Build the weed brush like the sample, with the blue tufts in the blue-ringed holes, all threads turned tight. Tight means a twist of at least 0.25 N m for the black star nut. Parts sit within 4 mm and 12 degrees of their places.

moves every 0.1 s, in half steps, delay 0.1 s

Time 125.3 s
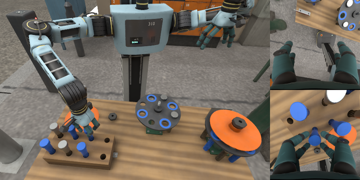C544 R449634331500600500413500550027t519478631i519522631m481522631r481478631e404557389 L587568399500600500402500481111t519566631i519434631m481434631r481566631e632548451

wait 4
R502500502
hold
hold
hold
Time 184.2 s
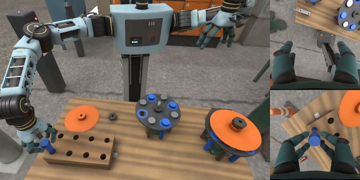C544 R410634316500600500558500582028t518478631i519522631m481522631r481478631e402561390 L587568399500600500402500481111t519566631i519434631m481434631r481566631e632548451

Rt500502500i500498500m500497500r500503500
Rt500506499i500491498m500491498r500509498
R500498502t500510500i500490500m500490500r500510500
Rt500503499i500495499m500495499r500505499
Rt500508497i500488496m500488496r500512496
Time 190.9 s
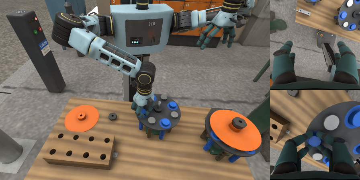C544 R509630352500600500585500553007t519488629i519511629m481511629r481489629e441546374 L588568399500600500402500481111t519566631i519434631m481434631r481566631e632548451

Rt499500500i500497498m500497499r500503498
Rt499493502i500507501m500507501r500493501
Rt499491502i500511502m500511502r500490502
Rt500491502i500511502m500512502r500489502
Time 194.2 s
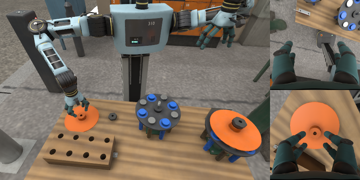C544 R423656372501600500576499565046t519469631i519531631m481531631r481469631e382570430 L587568399500600500402500481111t519566631i519434631m481434631r481566631e632548451

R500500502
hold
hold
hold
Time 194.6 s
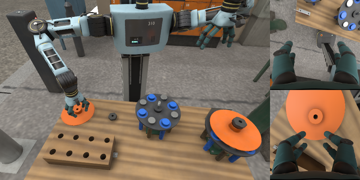C544 R423656372500600500576500565046t519469631i519531631m481531631r481469631e382570429 L587568399500600500402500481111t519566631i519434631m481434631r481566631e632548451

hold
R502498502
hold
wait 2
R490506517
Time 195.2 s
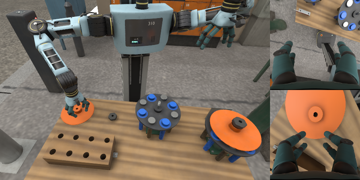C544 R423656372500600500576500565046t519469631i519531631m481531631r481469631e382570429 L587568399500600500402500481111t519566631i519434631m481434631r481566631e632548451

R477514532e495496533
R464522549e495496553
R457526556t500501500i500499500m500499500r500501500
R459534554t500505499i500494499m500494499r500507499
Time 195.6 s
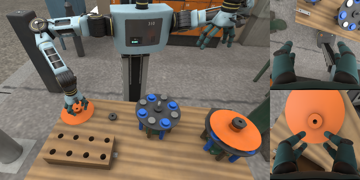C544 R419658377501600500576500565046t519469631i519531631m481531631r481469631e382570434 L587568399500600500402500481111t519566631i519434631m481434631r481566631e632548451

R466540545t500503500i500497500m500497500r500502500
R477544530t500507498i500490498m500490498r500510498e500492502
R488544517t500499500i500500501m500500501r500499500e498488482
R495530507e500490476
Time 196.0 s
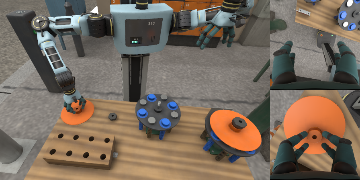C544 R414665384501600500576500565034t519475630i519525630m481525630r481476630e382569440 L587568399500600500402500481111t519566631i519434631m481434631r481566631e632548451

R500516504t500497501i500504501m500504501r500496501
hold
Rt500506500i500494500m500494500r500505500
Rt500512500i500488500m500488500r500512500
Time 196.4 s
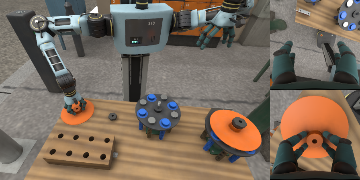C544 R414668384501600500576500565040t519472631i519528631m481528631r481472631e382568437 L587568399500600500402500481111t519566631i519434631m481434631r481566631e632548451

Rt500512500i500488500m500488500r500512500
Rt500501499i500498499m500497499r500502499
Rt500507496i500486494m500488495r500511495
Rt500515493i500474488m500477489r500522490
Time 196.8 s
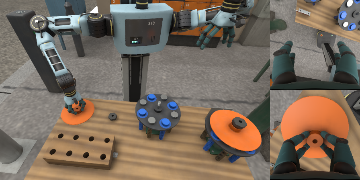C544 R414668384500600500576500565028t519478631i519522632m481520631r481479631e382568437 L587568399500600500402500481111t519566631i519434631m481434631r481566631e632548451

Rt500513495i500479491m500481492r500519492
Rt499514495i500478491
Rt499513495i500479491m500488495r500512495
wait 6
R502470502
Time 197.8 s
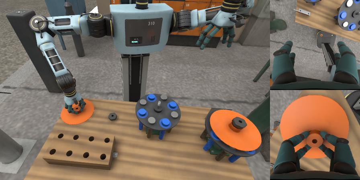C544 R414668384501600500576500565025t519479630i519520631m481515629r481484629e382568437 L587568399500600500402500481111t519566631i519434631m481434631r481566631e632548451

R506440499
R524408496
R545392492
R577392485t499515495i500476489m500485494r500515494
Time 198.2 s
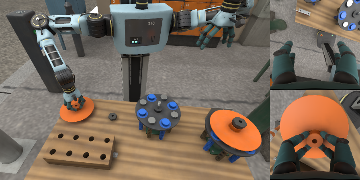C544 R415659383501600500576500565025t519479630i519520631m481515629r481484629e382567441 L587568399500600500402500481111t519566631i519434631m481434631r481566631e632548451

R602404479t499517494i500473487m500482492r500518492
R620418473t499519492i500470484m500479489r500521490
R626428472m500479490
R628432472i500471485m500480490
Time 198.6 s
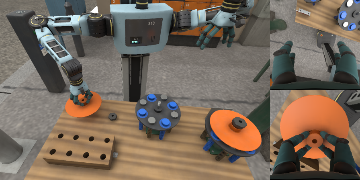C544 R432644380500600500576500565025t519479630i519520630m481514629r481485629e382567436 L587568399500600500402500481111t519566631i519434631m481434631r481566631e632548451

R630432474t499518493m501481491r501519491
R630434474
R630434474e560480362 Le500500502
R630434472
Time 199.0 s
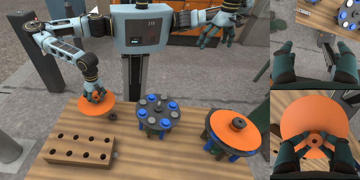C544 R452633375500600500576500565025t519479630i519520630m481514629r481485629e386567415 L587568399500600500402500481111t519566631i519434631m481434631r481566631e632548451

R630432472
R630432472
R630432474
R630432474
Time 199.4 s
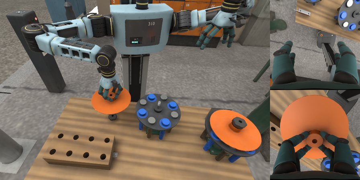C544 R473623370500600500576500565025t519479630i519520630m481514629r481485629e399562394 L587568399500600500402500481111t519566631i519434631m481434631r481566631e632547451

R632434472e617460419
R634438472
R634444472
R636452471t499519493i501471485m501482492
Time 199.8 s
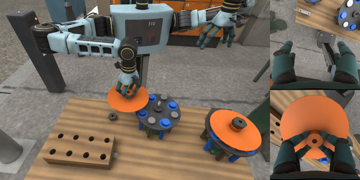C544 R495613365500600500576500565025t519479630i519520630m481514629r481485629e417556379 L587568399500600500402500481111t519566631i519434631m481434631r481566631e632547451

R638462469
R638474469
R630486472
R596506479
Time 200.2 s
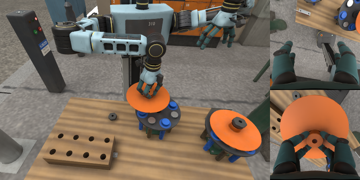C544 R518607360499600501576500565025t519479630i519520630m481514629r481485629e439553372 L587568399500600500402500481111t519566631i519434631m481434631r481566631e632548451

R557524487
R524524494i501470485m501482492r501519492
hold
R498504498
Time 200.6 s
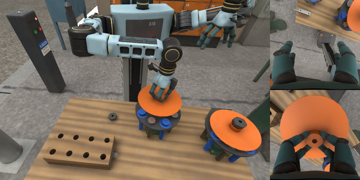C544 R528610358500600500576500565025t519479630i519520630m481514629r481485629e452554371 L588568399500600500402500481111t519566631i519434631m481434631r481566631e632548451

Ri501470484m501482491r501519491
Ri501470484m501482491r501519491
Ri501470484m501482492r501519491
Ri501470484m501482492r501519491
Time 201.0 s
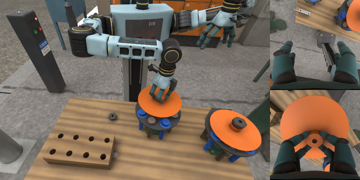C544 R528611357500600500576500565025t519479630i519520630m481514629r481485629e452555371 L588568399500600500402500481111t519566631i519434631m481434631r481566631e632548451

Ri501470484m501482492r501519491
R494498503i501470484m501482492r501519491
R492498503i501470484m501482492r501519491
Ri501470484m501482492r501518492
Ri501470484m501483492r501518492
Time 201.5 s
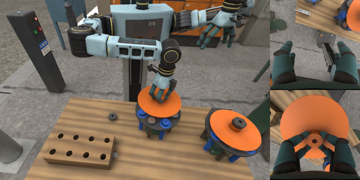C544 R527611357500600500576500565025t519479630i519520630m481514629r481485629e452555371 L588568399500600500402500481111t519566631i519434631m481434631r481566631e632548451

Ri501470484m501483492r501519492
Ri501470483m501483492r501519491
Ri501470483m501483492r501518491
R498500502i501470483m501483492r501518491
R500508502i501470484m502483492r502518491
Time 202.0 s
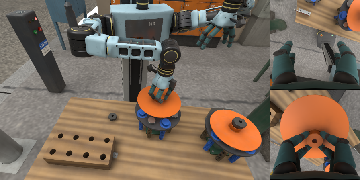C544 R527611357500600500576500565025t519479630i519520630m481514629r481485629e452555371 L588568399500600500402500481111t519566631i519434631m481434631r481566631e632548451

R500516502i501470484m502483492r502518491
R498522502i501470484m502483492r502518492
R498528502t499519492i501470484m502483492r502518492
R498536500i501470484m502483492r502518492
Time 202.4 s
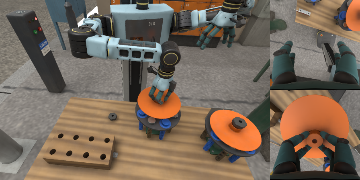C544 R528614357500600500576500565025t519479630i519520630m481514629r481485629e452556371 L588568399500600500402500481111t519566631i519434631m481434631r481566631e632548451

R498550500i502470484m502484493r502518492
R498562498t499519493i500472487m500481490r500521490
R500500496500500500500
R501500494
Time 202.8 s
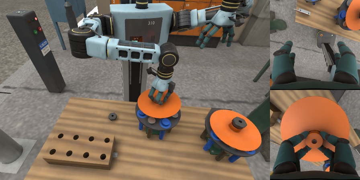C544 R528615358502600498576500565025t520478630i519520629m481511627r481487627e452557371 L587568401500600500402500481111t519566631i519434631m481434631r481566631e632547451

hold
hold
Rm500482491r500517491
hold
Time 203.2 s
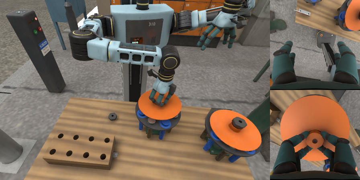C544 R528617356501600499576500565026t520479630i519521630m481511627r481489627e452557371 L588569399500600500402500481111t519566631i519434631m481434631r481566631e632548451

R496490504
R498488502502500504500
R498484500505500506500
R500482502507500505500
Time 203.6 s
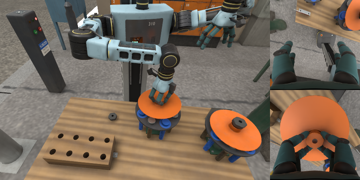C544 R528615357501600499576500565026t520479630i519521630m481510627r481489627e452557371 L588568399500600500402500481111t519566631i519434631m481434631r481566631e632548451

R500480502507500505500
R500480502507500505500
R498482500507500505500
R498484500505500506500
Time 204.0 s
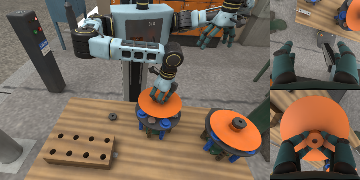C544 R528613357497600503576500565026t520479630i519521630m481510627r481489627e455556371 L588568399500600500402500481111t519566631i519434631m481434631r481566631e632548451

R498488502
R498490502502500504500
R498494502
hold
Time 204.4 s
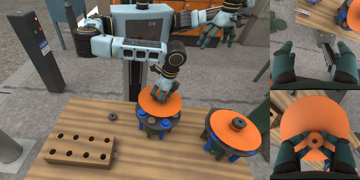C544 R528611357495600505576501565026t520479630i519521630m481510627r481489627e456555371 L588568399500600500402500481111t519566631i519434631m481434631r481566631e632548451

hold
hold
R496502502500500498500
R498508500
R498512500
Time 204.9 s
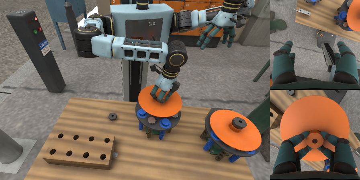C544 R528611357494600506576501565026t520479630i519521630m481510627r481489627e457555371 L588568399500600500402500481111t519566631i519434631m481434631r481566631e632548451

R498512500502500498500
R498512500
R496512500
R496512502
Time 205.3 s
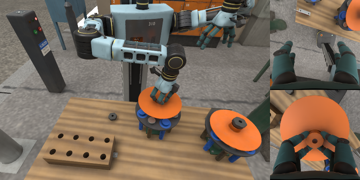C544 R529614356495600506576500565026t520479630i519521630m481510627r481489627e457557371 L588568399500600500402500481111t519566631i519434631m481434631r481566631e632548451

R498510502
R498510502
R498510502
hold
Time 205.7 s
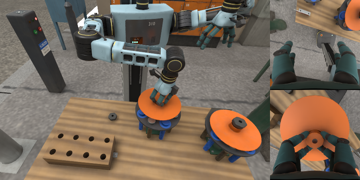C544 R528616356495600507576499565026t520479630i519521630m481510627r481489627e456558371 L588568399500600500402500481111t519566631i519434631m481434631r481566631e632548451

hold
hold
hold
R496506502
R498516502
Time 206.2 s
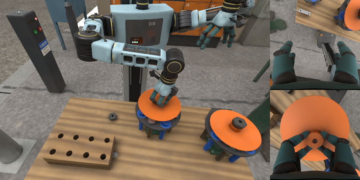C544 R528617356495600507576499565026t520479630i519521630m481510627r481489627e456558371 L588568399500600500402500481111t519566631i519434631m481434631r481566631e632548451

R498526502
R498528502
R498528502
R498524502
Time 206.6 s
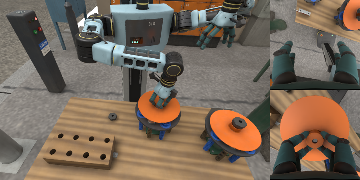C544 R528621356495600507576499565026t520479630i519521630m481510627r481489627e457560371 L588568399500600500402500481111t519566631i519434631m481434631r481566631e632548451

R496516502
hold
Rt499518493i500470485m500482490
hold
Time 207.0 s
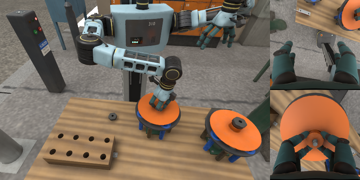C544 R528625356495600507576499565026t520479630i519521630m481510627r481489627e457562370 L588568399500600500402500481111t519566631i519434631m481434631r481566631e632548451

R498496502
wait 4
R498496502
hold
hold
R498498502t499509497i500484494m500491495r500509496
Rt500501500i500501500m500501500r500501500
Rt500498500i500502500m500502500r500498500
Rt500496500i500504500m500504500r500496500
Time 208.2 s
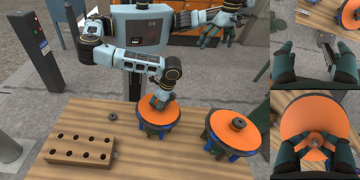C544 R529625356495600507576499565028t520478630i519522630m481511627r481488628e457562371 L588568399500600500402500481111t519566631i519434631m481434631r481566631e632548451

Rt499493500i500505500m500511501r500488501
Rt499492501i500506500m500516503r500484502
Rt499497501i500503500m500514503r500487502
Rm500508502r500493502
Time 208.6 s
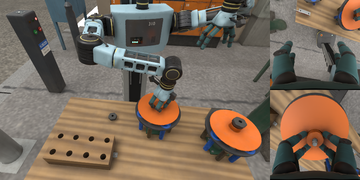C544 R529625356495600507576499565041t519471630i519528631m481521629r481479629e457562371 L588568400500600500402500481111t519566631i519434631m481434631r481566631e632548451

R498486500m500503501
R498464502498500498500r500499501
R486440505498488498500
R467428511498468496500
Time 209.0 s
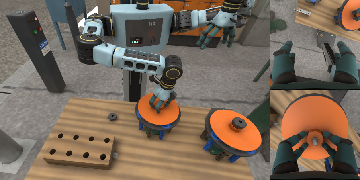C544 R529623356496600506576499565042t519471631i519529631m481529631r481471631e457561371 L588568399500600500402500481111t519566631i519434631m481434631r481566631e632548451

R443440515500446496500t500496500i500504500m500504500r500496500
R426468521499424494500
R412494524501412494500r500496500
R406512525502404496500
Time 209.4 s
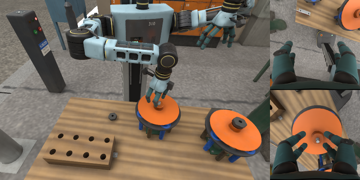C544 R522614358497600504557498582047t519468631i519531631m481531631r481469631e448557371 L588568400500600500402500481111t519566631i519434631m481434631r481566631e632548451

R406520527502402496500
R406524527502400496500
R408526527502400498500
R410530524500400498500
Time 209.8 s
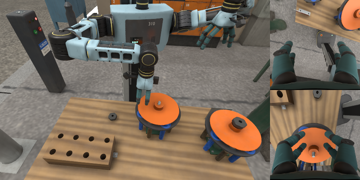C544 R507616362498600503507497600049t519467631i519533630m481532631r481467631e432559373 L587568399500600500402500481111t519566631i519434631m481434631r481566631e632548451

R414536524500400498500e417512534
R418542524500400498500
R422548523500400498500
R426554523500402498500
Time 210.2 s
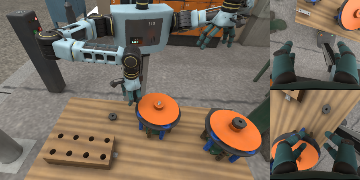C544 R493622365499600502452498588049t519467631i519533630m481532631r481467631e418562378 L587568399500600500402500481111t519566631i519434631m481434631r481566631e632548451

R428560521500402498500
R430564521500402498500
R432568520500400498500
R434572520498400498500
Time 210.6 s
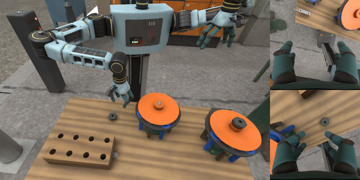C544 R481631368500600501413499549049t519467631i519533630m481532631r481467631e407566385 L587568399500600500402500481111t519566631i519434631m481434631r481566631e632548451

R437582518498408498500
R445596517498420498500e471520533
R461596514498440500500e486520517
R477582508498464500500
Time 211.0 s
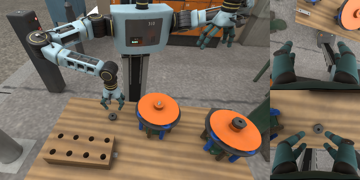C544 R471644371501600500400501499049t519467631i519533630m481532631r481467631e400570392 L587568400500600500402500481111t519566631i519434631m481434631r481566631e632548451

R490558505
hold
hold
hold
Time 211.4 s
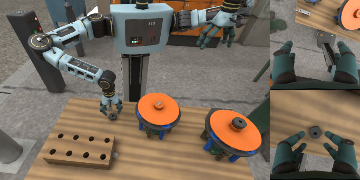C544 R468656372500600500401500483049t519467631i519533630m481532631r481467631e400573393 L587568399500600500402500481111t519566631i519434631m481434631r481566631e632547451

hold
hold
hold
R500500500
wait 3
R498516502500496500500
R498532500500494500500t500501500i500499500m500499500r500501500
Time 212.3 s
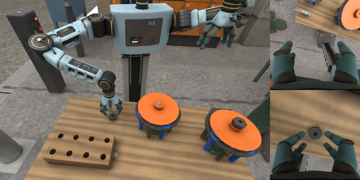C544 R468656372500600500401500484049t519467631i519533630m481532631r481467631e400573393 L587568399500600500402500481111t519566631i519434631m481434631r481566631e632547451

R498546500500494500500t500505499i500492499m500492499r500508499
R500552502t500503500i500497500m500498500r500503500
R498548502t500507499i500490499m500490499r500510499
R498542502t500500501i500502501m500502501r500499501
